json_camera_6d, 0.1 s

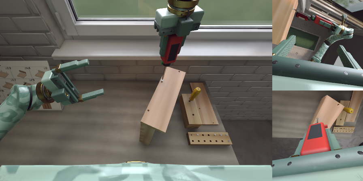R 109 -128 405, 1 57 82, 97 -22 14, 42. L -133 -34 389, 96 -28 5, -16 -68 -72, 110. Base. Head 0 55. Camera 704, 0 -57 -82
{"right": {"position": [0.109, -0.128, 0.405], "rotation": [-0.260, -0.790, 0.555, 0.966, -0.219, 0.141], "gripper": 0.042}, "left": {"position": [-0.133, -0.034, 0.389], "rotation": [-0.228, -0.681, 0.695, -0.161, -0.678, -0.717], "gripper": 0.110}, "base": [0.000, 0.000, 0.000], "head": [0.000, 0.960]}

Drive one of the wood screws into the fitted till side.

{"right": {"position": [0.109, -0.124, 0.413], "rotation": [-0.254, -0.791, 0.557, 0.967, -0.211, 0.141], "gripper": 0.031}, "left": {"position": [-0.133, -0.036, 0.390], "rotation": [-0.228, -0.680, 0.696, -0.161, -0.679, -0.716], "gripper": 0.110}, "base": [0.000, 0.000, 0.000], "head": [-0.002, 0.960]}
